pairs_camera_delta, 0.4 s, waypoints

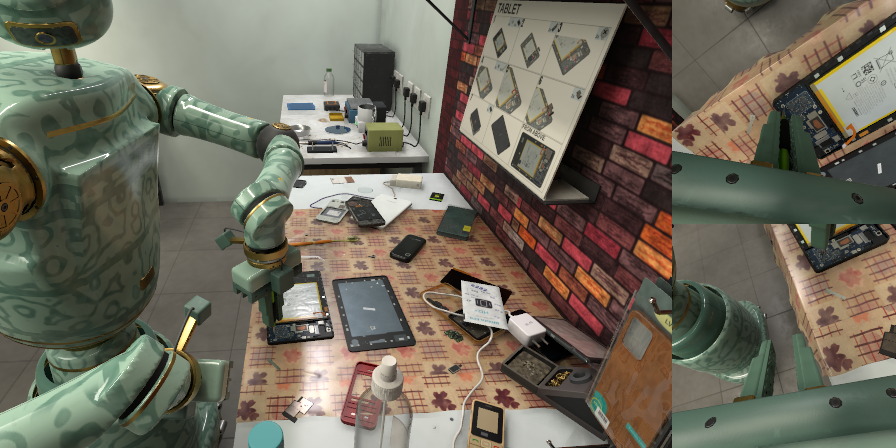R -189 222 609, 1 31 95, 100 4 -2, 20. L -111 160 729, 0 87 49, 65 -37 66, 10. Base. Camera 553, 1 -88 -48

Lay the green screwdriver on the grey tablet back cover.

R: position x=+0 y=+0 z=+0 rotation rx=-0.2 ry=+0.4 rz=-0.2 | L: position x=+0 y=+0 z=-1 rotation rx=+0.3 ry=-45.8 rz=-25.7 grip=-10 | base forward=+0 left=+0 turn_left=+0.0
